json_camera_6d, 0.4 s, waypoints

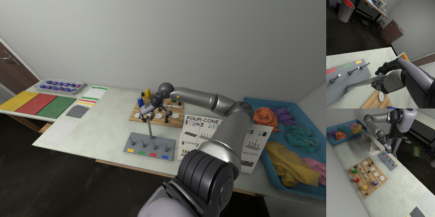R -81 60 583, 0 66 76, -99 12 -11, 17, tips 11 24 104, 19 52 105, 4 54 104, -9 36 48. Base. Head -45 49. Camera 716, 0 -66 -75
{"arm": {"position": [-0.081, 0.060, 0.583], "rotation": [0.164, 0.745, -0.646, -0.986, 0.124, -0.107], "gripper": 0.017, "thumb": [0.011, 0.024, 0.104], "index": [0.019, 0.052, 0.105], "middle": [0.004, 0.054, 0.104], "ring": [-0.009, 0.036, 0.048]}, "base": [0.000, 0.000, 0.000], "head": [-0.791, 0.849]}

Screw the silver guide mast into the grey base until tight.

{"arm": {"position": [-0.081, 0.060, 0.583], "rotation": [0.164, 0.746, -0.646, -0.986, 0.124, -0.107], "gripper": 0.025, "thumb": [0.012, 0.020, 0.104], "index": [0.020, 0.059, 0.105], "middle": [0.005, 0.058, 0.105], "ring": [-0.008, 0.034, 0.054]}, "base": [0.000, 0.000, 0.000], "head": [-0.790, 0.849]}
